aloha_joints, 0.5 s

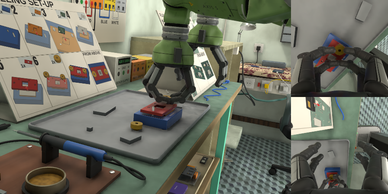R joints 1 -28 53 80 131 133 -50, 411 -205 84, 0 0 -100, -100 0 0, 94, tips 18 -55 146, 18 55 147, -18 55 147, -18 -55 147. L joints -32 -6 46 55 141 117 -155, 442 -30 43, 0 0 -100, -84 -53 0, 17, tips 19 16 131, 18 -17 131, -18 -7 130, -18 5 130. Torso joints 809. Base. Camera 232 619 222, 37 -90 -24, -91 -40 8
[-0.559, -0.105, 0.804, 0.966, 2.461, 2.041, -2.702, 0.13, 0.019, 0.016, 0.131, 0.018, -0.017, 0.131, -0.018, -0.007, 0.130, -0.018, 0.005, 0.130, 0.017, -0.487, 0.930, 1.397, 2.282, 2.323, -0.873, 0.74, 0.018, -0.055, 0.146, 0.018, 0.055, 0.147, -0.018, 0.055, 0.147, -0.018, -0.055, 0.147, 0.809, 0.000, 0.000, 0.000]

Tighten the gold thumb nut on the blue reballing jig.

[-0.547, -0.098, 0.823, 0.927, 2.471, 2.026, -2.959, 0.01, 0.018, 0.001, 0.121, 0.018, 0.007, 0.116, -0.018, 0.013, 0.115, -0.018, -0.015, 0.114, 0.016, -0.486, 0.930, 1.396, 2.281, 2.323, -0.873, 0.75, 0.018, -0.055, 0.146, 0.018, 0.055, 0.147, -0.018, 0.055, 0.147, -0.018, -0.055, 0.146, 0.809, 0.000, 0.000, 0.000]
